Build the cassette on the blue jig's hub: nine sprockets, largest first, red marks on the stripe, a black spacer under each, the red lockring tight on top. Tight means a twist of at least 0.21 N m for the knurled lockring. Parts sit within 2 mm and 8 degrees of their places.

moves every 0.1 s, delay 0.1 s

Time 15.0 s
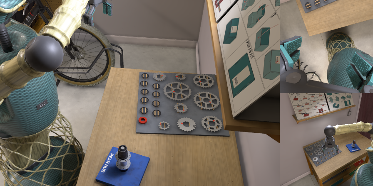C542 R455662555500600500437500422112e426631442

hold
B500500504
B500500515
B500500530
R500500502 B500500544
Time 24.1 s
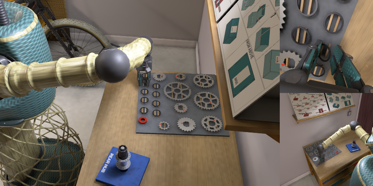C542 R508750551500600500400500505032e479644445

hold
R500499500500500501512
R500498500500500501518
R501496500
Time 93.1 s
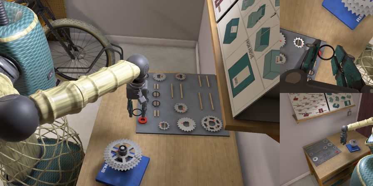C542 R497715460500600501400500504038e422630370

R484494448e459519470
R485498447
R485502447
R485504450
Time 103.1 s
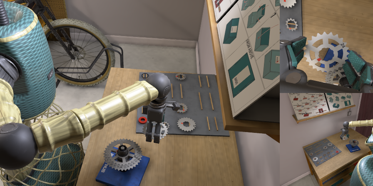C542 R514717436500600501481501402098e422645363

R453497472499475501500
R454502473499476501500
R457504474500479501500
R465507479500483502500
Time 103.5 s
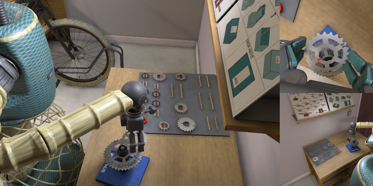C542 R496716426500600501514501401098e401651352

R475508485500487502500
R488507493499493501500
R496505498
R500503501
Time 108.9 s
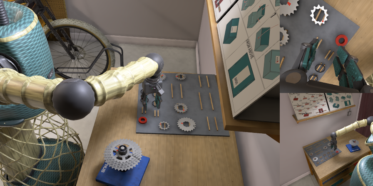C542 R516737495499600500401499486049e455637397

R516524540500526499500
R512521532500521500500
R508516522501515500500
R505508510501508499500
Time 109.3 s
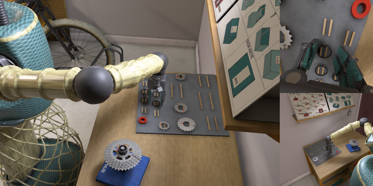C542 R522747511498600500402498521049e467639415

hold
R500500500
hold
hold
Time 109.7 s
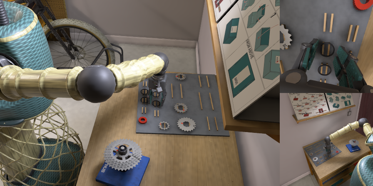C542 R522748513499600500403499526049e468640418

hold
R499503500
R499507501
R499508501
R500506501
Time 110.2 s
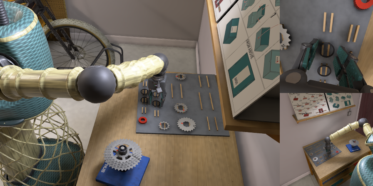C542 R522749513499600500403499526049e469641418

R500503500
R500501500
R500500500500500500483
hold
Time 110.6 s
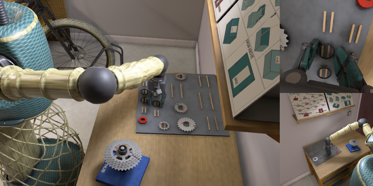C542 R522751513499600500403499526049e469642418

hold
hold
hold
hold
R498488497500500500490
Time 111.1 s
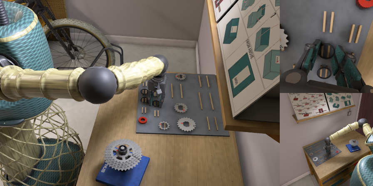C542 R522751513499600500403499526038e469642418

R496476492
R492469481
R487468469
R485471461
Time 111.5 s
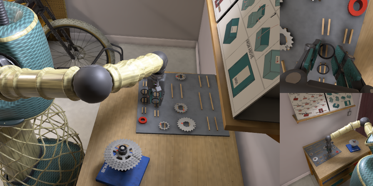C542 R521745510500600500403499526038e465637413

R483475457
R483477456
R482478456
R482478456
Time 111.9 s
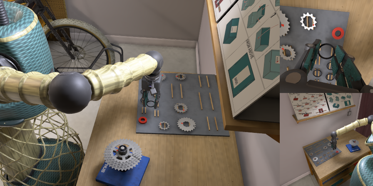C542 R513731491500600501403500526038e451631396

R482478455
R483479455
R483480455
R482481454
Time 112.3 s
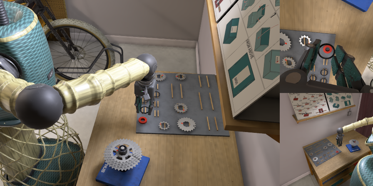C542 R507723474500600501403500525038e435629381

R481483454
R481486453e459510468
R482489452e459514470
R482493451e458516471
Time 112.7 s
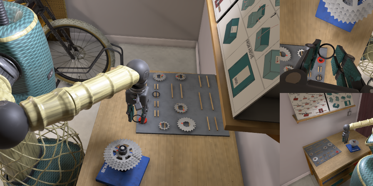C542 R498714452500600501403500525038e417631366

R481497451
R481501452
R482505454
R485506463
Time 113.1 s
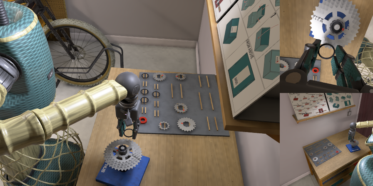C542 R489713431500600501403500525038e398639354

R490507475
R496506488
R499505497
R500503500
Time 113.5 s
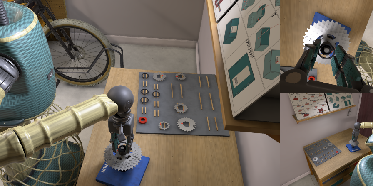C542 R485716419500600501403499525038e388645349

hold
hold
R500500501
hold
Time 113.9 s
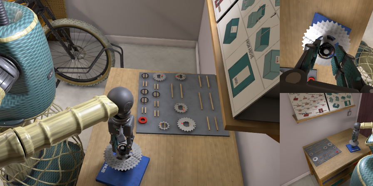C542 R485717419499600501403499525038e388646349

hold
R500500501
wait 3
R500502502
R500505502
R501504501
R501502500
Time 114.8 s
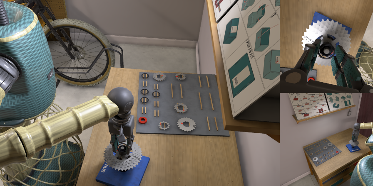C542 R485718419499600501403499525038e389646349

R501501501
R500501502
R500502501
hold
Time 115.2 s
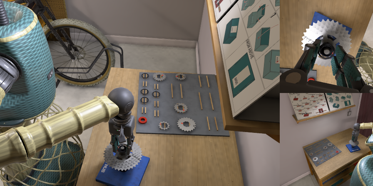C542 R485718419499600500403499525038e389645349

hold
R499501500
R499500500
R500500500
hold
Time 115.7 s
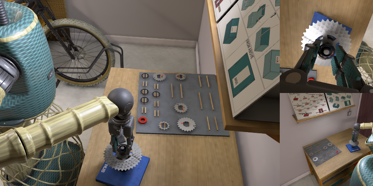C542 R485718419499600501403499525038e388646349

R501500501
R501500502
R500500502
R499500501
R499500500
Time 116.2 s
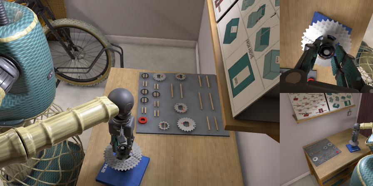C542 R485718419499600500403499525038e389646349

R500500499
R501501500
R501501501
hold
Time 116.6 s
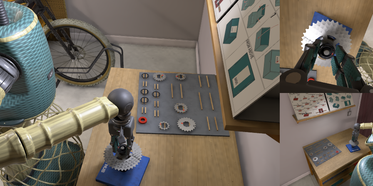C542 R485719419499600501403499525038e388646349

hold
R500506501
R500511501
R500510501
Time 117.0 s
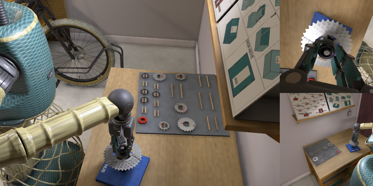C542 R485720419499600501403499525038e389646349

R500506501
hold
hold
R500500501500500500510
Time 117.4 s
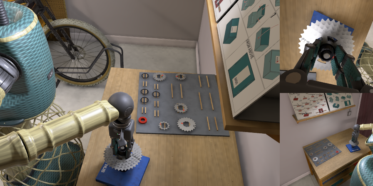C542 R485723419499600501403499525038e389647349

R500500501500500500509
hold
hold
hold
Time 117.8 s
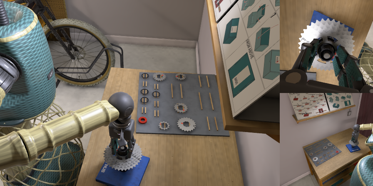C542 R485723419499600501403499525047e389647349

hold
R500488501
R501477502
R507474508500499500500
R516479514
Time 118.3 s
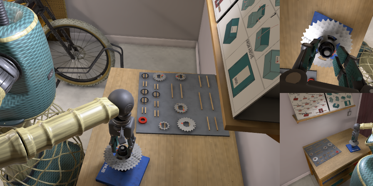C542 R485718419499600501403499525047e389645349

R528488523500498500500e533484517
R537497531500497500512e544484522
R540505534500497500500e549485526
R540509535500497500520e548488527
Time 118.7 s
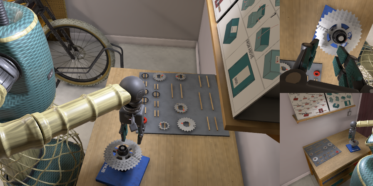C542 R496712428499600501403499522052e402638356

R539514534500497499500e547494528
R538517533500497499514
R537520532500497499500
R537521531500497499514
